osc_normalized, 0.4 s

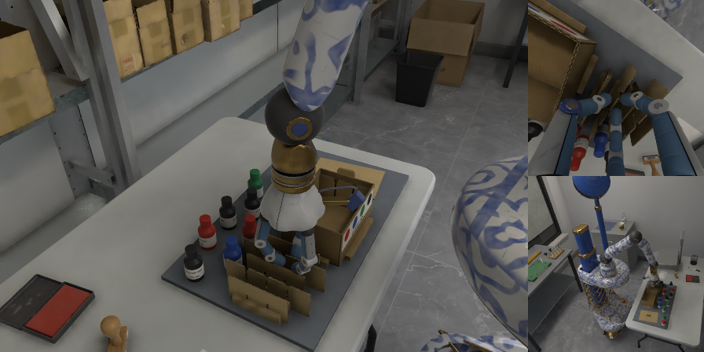R 407 193 626, 0 1 -100, -21 98 1, 17, tips 0 -16 146, 14 8 146, -14 8 146. Base. Camera 90 579 1147, 56 -59 -59, -73 -68 -3

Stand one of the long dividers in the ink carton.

[0.001, 0.001, -0.005, 0.000, 0.000, 0.000, 1.00, 0.000, 0.025, -0.002, -0.021, -0.012, -0.001, 0.021, -0.012, -0.001, 0.000, 0.000, 0.000]
